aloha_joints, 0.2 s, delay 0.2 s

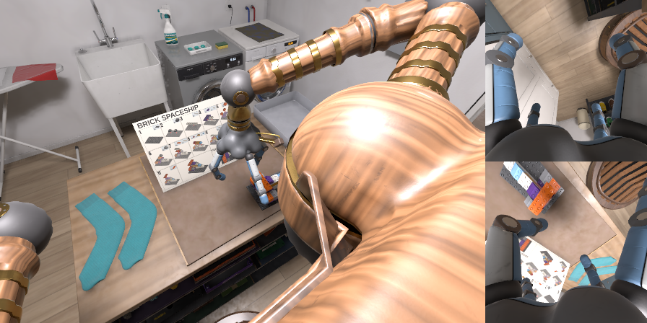R joints 93 110 -100 144 94 -68 -21, 392 -408 1109, 0 0 -100, 35 94 0, 100, tips 0 -60 179, 146 0 158, 0 60 178, -146 0 157. L joints -28 77 87 116 -79 -98 4, 554 476 1067, 0 0 -100, 0 -100 0, 195, tips 0 110 179, 110 0 179, 0 -110 179, -110 0 179. Torso joints 422. Base. Head -50 48. Camera 87 -63 1664, 43 -51 -75, -76 -65 0
[-0.493, 1.339, 1.520, 2.020, -1.380, -1.716, 0.064, 1.00, 0.000, 0.110, 0.179, 0.110, 0.000, 0.179, 0.000, -0.110, 0.179, -0.110, 0.000, 0.179, 1.619, 1.912, -1.747, 2.510, 1.632, -1.191, -0.361, 0.51, 0.000, -0.060, 0.179, 0.146, 0.000, 0.158, 0.000, 0.060, 0.178, -0.146, 0.000, 0.157, 0.422, 0.000, 0.000, 0.000, -0.866, 0.844]

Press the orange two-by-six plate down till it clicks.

done
